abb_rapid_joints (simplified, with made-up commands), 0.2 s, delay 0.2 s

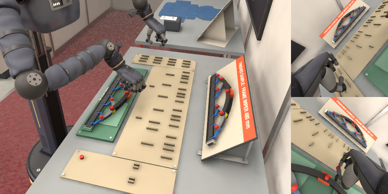R joints 42 25 -78 111 12 -80 68, 452 -10 52, 0 0 -100, 98 21 0, 2, tips 17 34 106, 19 57 108, 7 45 63, -10 42 56, -22 42 51. L joints 58 86 -90 132 30 -47 65, 406 320 125, 0 0 -100, -100 9 0, 25, tips 16 -20 106, 16 -75 108, 7 -44 74, -10 -40 65, -21 -39 59. Torso joints 766. Camera 865 -791 658, -34 74 -58, 90 43 2
T_ROB_R: MoveAbsJ [41.8,25.5,-77.7,111.1,11.9,-79.8,68.4], v10, fine, tool0;
T_ROB_R: g_MoveTo 2.5;
T_ROB_R: Set_thumb [17.4,33.7,106.4];
T_ROB_R: Set_index [18.6,57.4,108.0];
T_ROB_R: Set_middle [6.7,44.9,62.6];
T_ROB_R: Set_ring [-9.7,42.2,56.3];
T_ROB_R: Set_little [-21.8,41.6,50.8];
T_ROB_L: MoveAbsJ [58.3,86.2,-89.6,132.1,30.3,-46.7,65.0], v10, fine, tool0;
T_ROB_L: g_MoveTo 24.7;
T_ROB_L: Set_thumb [16.2,-19.5,106.5];
T_ROB_L: Set_index [16.3,-74.6,107.7];
T_ROB_L: Set_middle [6.6,-43.8,73.8];
T_ROB_L: Set_ring [-9.8,-40.4,65.5];
T_ROB_L: Set_little [-21.5,-39.0,59.2];
Set_torso [766.4];

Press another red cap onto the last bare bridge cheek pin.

T_ROB_R: MoveAbsJ [38.2,10.4,-83.4,108.1,4.0,-90.7,74.3], v400, fine, tool0;
T_ROB_R: g_MoveTo 0.0;
T_ROB_R: Set_thumb [18.0,39.2,103.7];
T_ROB_R: Set_index [19.6,51.9,105.2];
T_ROB_R: Set_ring [-9.8,42.3,56.1];
T_ROB_R: Set_little [-21.4,41.6,50.7];
T_ROB_L: MoveAbsJ [58.2,86.2,-89.7,132.1,30.2,-46.7,65.1], v10, fine, tool0;
T_ROB_L: g_MoveTo 25.3;
T_ROB_L: Set_thumb [17.0,-19.4,106.3];
T_ROB_L: Set_index [16.9,-74.1,107.4];
T_ROB_L: Set_middle [6.6,-43.8,73.7];
T_ROB_L: Set_ring [-9.9,-40.9,65.1];
T_ROB_L: Set_little [-21.0,-39.2,58.7];
